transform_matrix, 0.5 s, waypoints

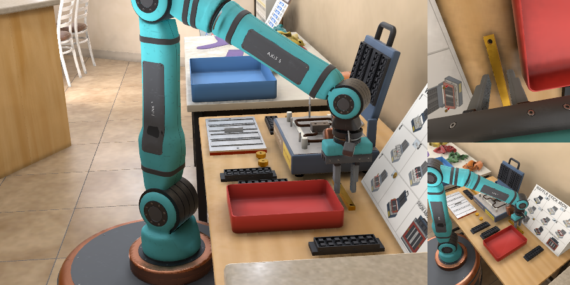R 577 -61 30, 0 0 -100, -91 -42 0, 28. Camera 764 -1367 639, -35 87 -35, 93 36 -3
matrix: 0.415 -0.910 0.005 0.577 -0.910 -0.415 0.000 -0.061 0.002 -0.004 -1.000 0.030; gripper: 0.028

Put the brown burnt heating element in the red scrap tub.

matrix: 0.266 -0.964 0.003 0.539 -0.964 -0.266 0.001 0.015 0.000 -0.003 -1.000 0.132; gripper: 0.047
